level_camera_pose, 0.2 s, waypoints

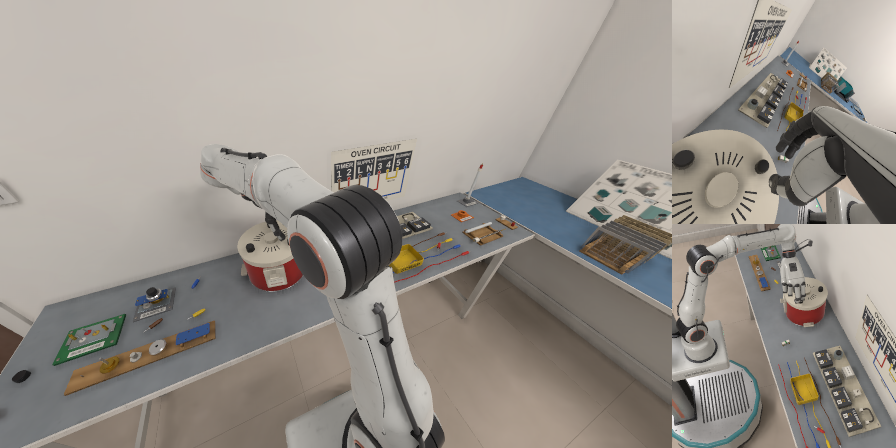R -143 468 556, 0 100 0, 94 0 33, 41, tips 21 36 176, 34 98 178, 9 98 178, -14 57 94, -31 56 85. Camera 682, 0 61 79, 100 0 0
R464617389500600500594500533041t500500500i500500500m500500500r500500500l500500500

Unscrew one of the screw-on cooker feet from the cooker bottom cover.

R463618390501600500594499533043t500499500i501500500m500501499
